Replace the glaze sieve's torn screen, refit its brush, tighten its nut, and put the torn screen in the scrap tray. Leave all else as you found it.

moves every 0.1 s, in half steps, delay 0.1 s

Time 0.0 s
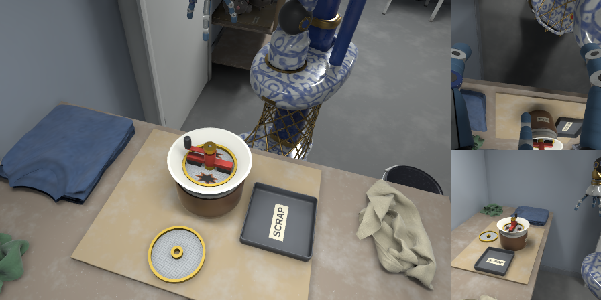C549 R494614475500600500580500440142t500418647i571541647m429541647e569533502

hold
B502500500
B509499500
B517498500
B526497500
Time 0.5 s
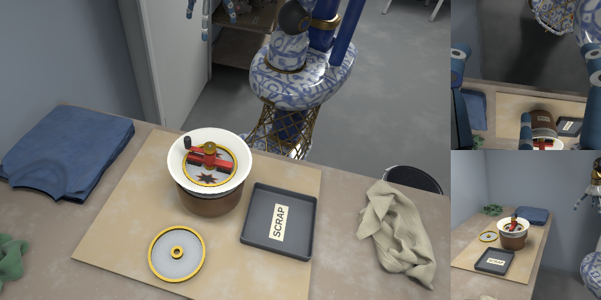C549 R493614474500600500580500440142t500418647i571541647m429541647e568533501

B533497500
B539496500
B543496500
B547496501
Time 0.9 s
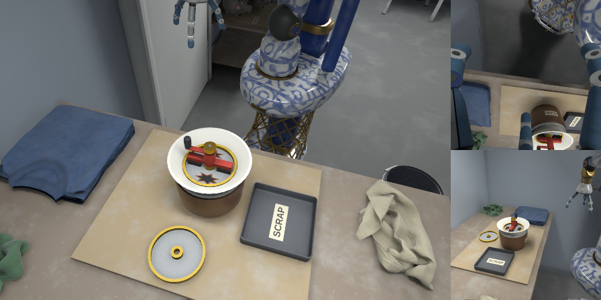C549 R483614463500600500580500440142t500418647i571541647m429541647e559533492

B548496501
B547495500
B545495500
B541496500
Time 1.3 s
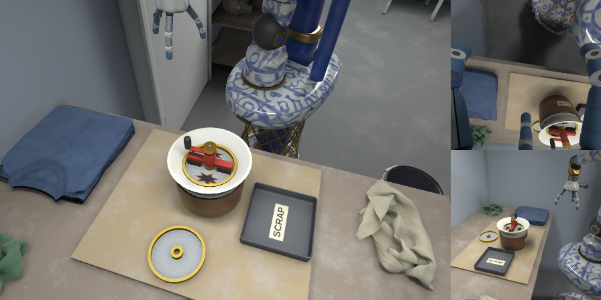C549 R469614448500600500580500440142t500418647i571541647m429541647e545533477

B536497500
B529497500
B522498500
B513499500
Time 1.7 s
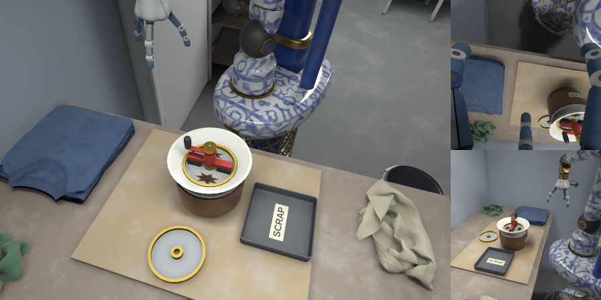C549 R459614437500600500580500440142t500418647i571541647m429541647e535533465

hold
hold
hold
hold
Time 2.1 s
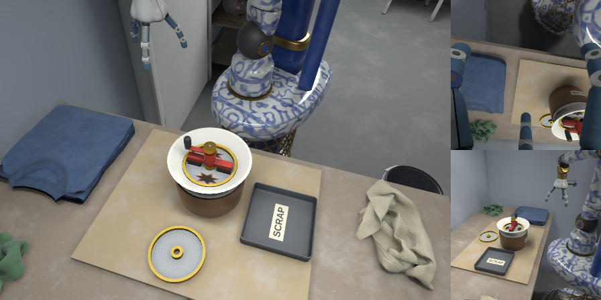C549 R458614436500600500580500440142t500418647i571541647m429541647e532533463

R504500493500510500500t500501500i499500500m501500500
R509498484500520500500t500507500i494497500m506497500
R514498470500532500500t500512500i490494500m510494500
R519496461500542500500t500511500i490494500m510494500
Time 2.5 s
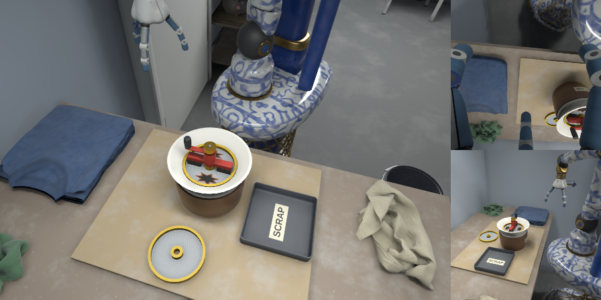C549 R459614433500600500574500432139t500422647i567539647m433539647e533533463

R524496452500554500500t500509499i491495499m509495499
R529496444500566500500t500506500i491495500m509495500
R533496436500572500500t500505500i491494500m509494500
R534494435498576499500t500505500i490494500m510494500
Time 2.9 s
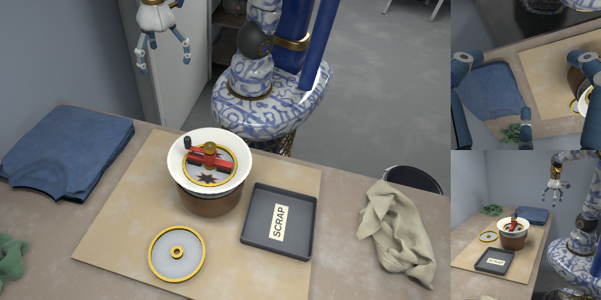C549 R465613422500600501539501408113t500434647i555532647m445532647e534533462

R535494433498578499500t500507500i490494500m510494500
R534494432498580499500t500508500i490494500m510494500
R534494432499580502500t500508500i490494500m510494500
R534496432499578502500t500508500i490494500m510494500
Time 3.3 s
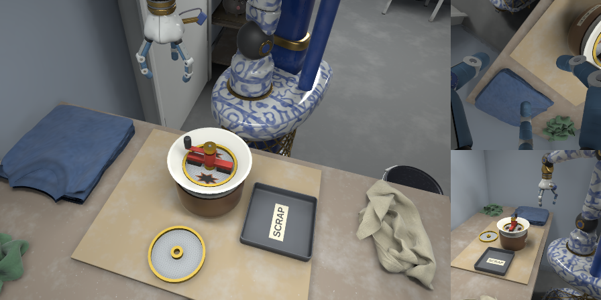C549 R472612408500600501483501402090t500442647i544525647m456525647e533533460

R534496432497578500500t500508500i490494500m510494500
R534496432498580499500t500509500i495498500m505498500
R534494432498580499500t500510500i495498500m505498500
R535494433498578499500t500512500
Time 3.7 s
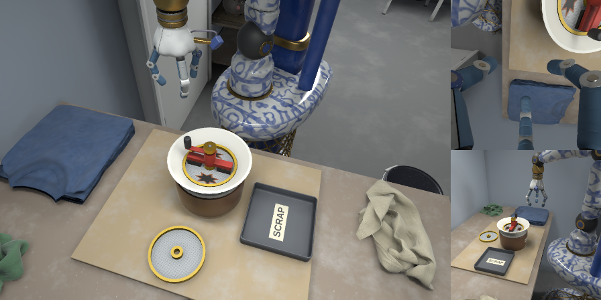C549 R480611394500600501432500427069t500452647i534520647m466520647e530532456

R535494433497578500500t500504499i492495498m508495498
R535496433497580500500t500517496i476486491m524486491
R534496432498580499500t500503500i501500500m499500500
R532496433498578499500
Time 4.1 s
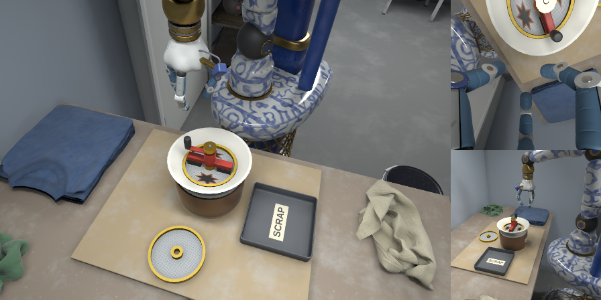C549 R488610379500600500403500476039t500466645i521512643m479512643e525533451

R533504436499572502500i513507504
R532512440499564502500
R527522449497552500500m498501500
R519526459498538499500
